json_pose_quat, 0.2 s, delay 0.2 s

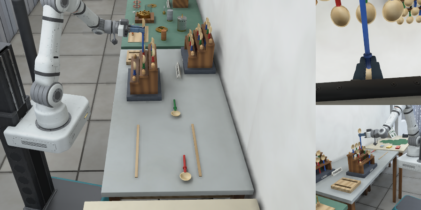R 376 484 1203, 97 21 -8, -21 98 0, 11. Base. Camera 812 -1125 1969, -17 78 -60, 98 22 0
{"arm": {"position": [0.376, 0.484, 1.203], "rotation": [0.675, -0.079, 0.730, 0.073], "gripper": 0.011}, "base": [0.000, 0.000, 0.000]}

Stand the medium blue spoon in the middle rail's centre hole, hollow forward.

{"arm": {"position": [0.376, 0.485, 1.189], "rotation": [0.682, -0.091, 0.721, 0.084], "gripper": 0.000}}
